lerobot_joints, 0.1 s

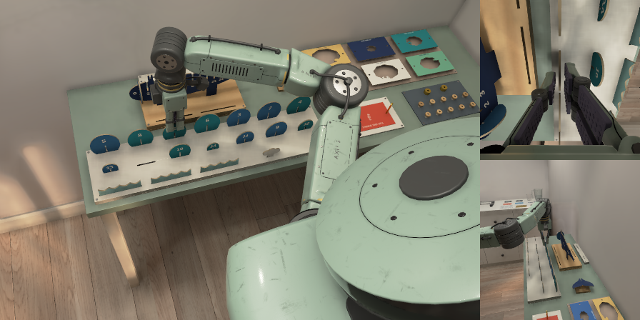R joints 36 103 -84 102 104 -93 -22, 700 137 71, 0 0 -100, -100 1 0, 12. Torso joints 555. Base. Camera 48 266 971, 47 -24 -85, -31 -94 9
{"j1.pos": 36.4, "j2.pos": 102.8, "j3.pos": -84.1, "j4.pos": 102.4, "j5.pos": 103.8, "j6.pos": -92.9, "j7.pos": -22.5, "grip.pos": 10, "t1.pos": 554.6, "forward.pos": 0.0, "left.pos": 0.0, "turn_left.pos": 0.0}

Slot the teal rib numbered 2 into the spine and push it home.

{"j1.pos": 36.5, "j2.pos": 102.8, "j3.pos": -84.1, "j4.pos": 102.5, "j5.pos": 103.8, "j6.pos": -92.8, "j7.pos": -22.4, "grip.pos": 0, "t1.pos": 554.6, "forward.pos": 0.0, "left.pos": 0.0, "turn_left.pos": 0.0}
